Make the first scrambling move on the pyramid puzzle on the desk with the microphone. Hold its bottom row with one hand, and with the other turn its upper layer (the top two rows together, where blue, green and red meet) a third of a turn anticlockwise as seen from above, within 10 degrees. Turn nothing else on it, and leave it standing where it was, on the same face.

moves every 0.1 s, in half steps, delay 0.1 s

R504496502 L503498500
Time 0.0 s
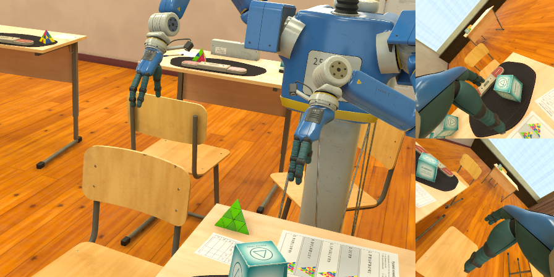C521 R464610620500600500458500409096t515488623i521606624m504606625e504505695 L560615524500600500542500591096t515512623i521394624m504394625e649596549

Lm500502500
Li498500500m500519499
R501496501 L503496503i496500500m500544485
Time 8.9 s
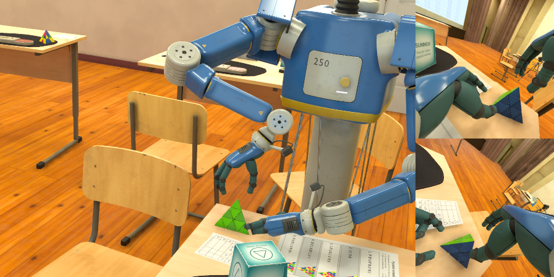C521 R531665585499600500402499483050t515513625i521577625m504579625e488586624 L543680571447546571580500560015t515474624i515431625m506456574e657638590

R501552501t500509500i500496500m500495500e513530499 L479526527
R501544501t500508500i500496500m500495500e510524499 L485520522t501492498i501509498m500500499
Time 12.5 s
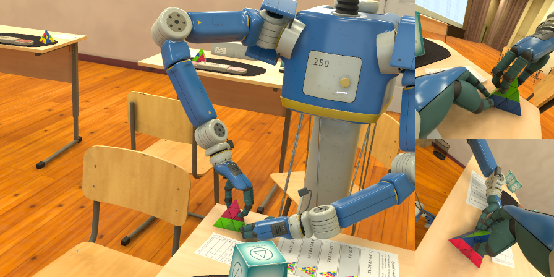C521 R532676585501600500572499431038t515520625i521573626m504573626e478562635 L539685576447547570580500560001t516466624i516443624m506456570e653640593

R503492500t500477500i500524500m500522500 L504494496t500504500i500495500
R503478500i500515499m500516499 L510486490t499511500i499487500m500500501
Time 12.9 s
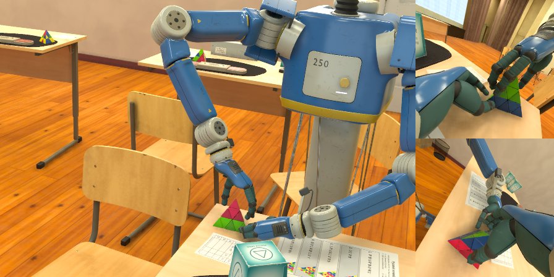C521 R532672585501600499572499431083t515498625i521596626m504596626e478558635 L540683574447547570580500560019t515477624i515430625m506456571e655639592

R503422500 L530448464i500481501m500500502
R504408502 L533434459t500510500i500491500m500500502
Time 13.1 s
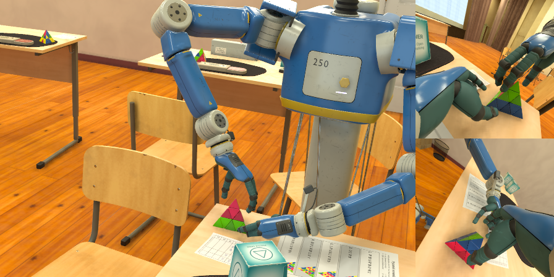C521 R532662585501600499572499430084t515497625i521596626m504597625e478551636 L543677569447547570580500560044t515493624i515413626m506456573e658638589

R504404502 L533426459e537474463
R501416501 L527430467e531474466
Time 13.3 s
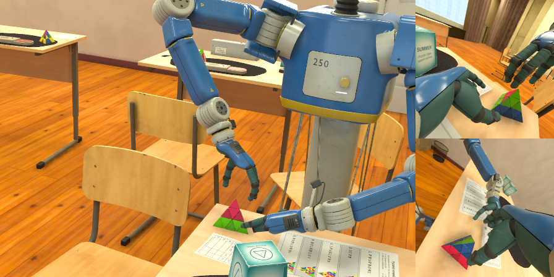C521 R533655585501600499572499431085t515497625i521596626m504597625e479542638 L546671566447547570580500560047t515496624i515411625m506456574e662636586

R501432501 L521440475m500500501
R501462501 L512466489
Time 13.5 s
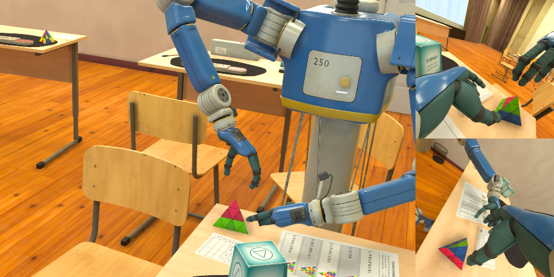C521 R533647585501600499572499431085t515497625i521596626m504597625e481535639 L548664563447547570580500560047t515496624i515411625m506456574e665633583

L504486496
hold
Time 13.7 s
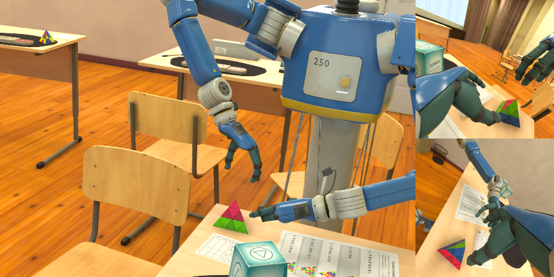C521 R533646585501600499572499431085t515497625i521596626m504597625e481533640 L549663562447547570580500560047t515496624i515411625m506456574e666633582

hold
R501498501
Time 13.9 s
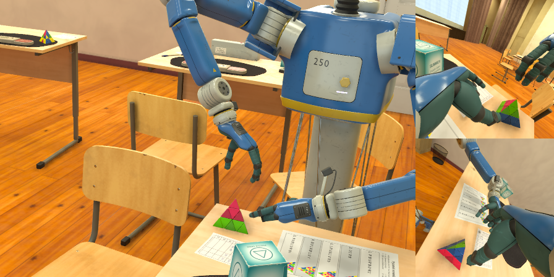C521 R532646585501600500572499431085t515497625i521596626m504597625e481533640 L548664562447547570580500560047t515496624i515411625m506456574e666633582

L503498503
hold
